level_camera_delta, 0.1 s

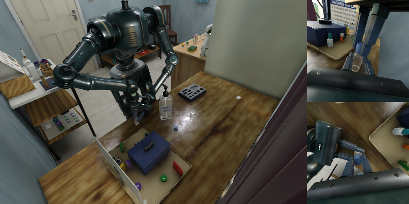R -140 665 672, -1 100 0, 21 1 -98, 23. L -142 702 670, -41 14 -90, -91 0 41, 26. Base. Camera 744, -3 65 76, 100 5 0

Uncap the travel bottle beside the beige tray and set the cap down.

R500500500500494500495 L501501500500500500495 B500500500
